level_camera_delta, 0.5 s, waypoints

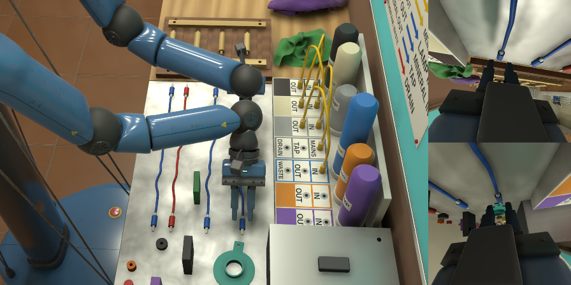R 46 1069 616, -3 76 -64, 100 0 -5, 24. L 67 1069 1010, 3 77 64, -100 0 5, 24. Base. Camera 1111, -1 79 61, 100 2 0

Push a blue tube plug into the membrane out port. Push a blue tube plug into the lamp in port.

R501524501501500500500 L500524500500500500500 B500500500
